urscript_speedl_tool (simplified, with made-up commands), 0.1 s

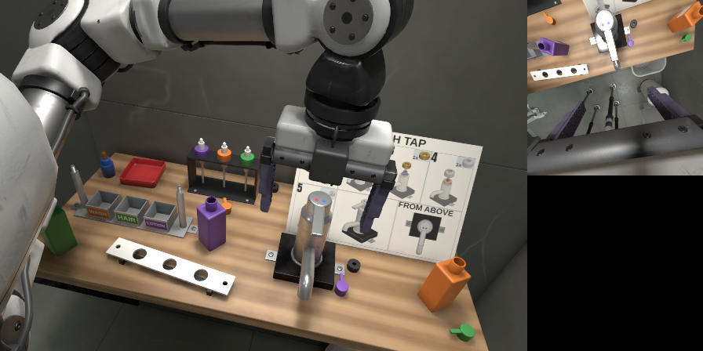R 84 284 296, 0 100 0, 97 0 -22, 110. Base. Camera 557, 5 62 78, 100 -8 0

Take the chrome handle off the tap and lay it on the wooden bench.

speedl(in_tool([0.065, 0.006, 0.011, 0.00, 0.00, 0.00]), a=5)
rq_move(93)
set_base([0.000, 0.000, 0.00])
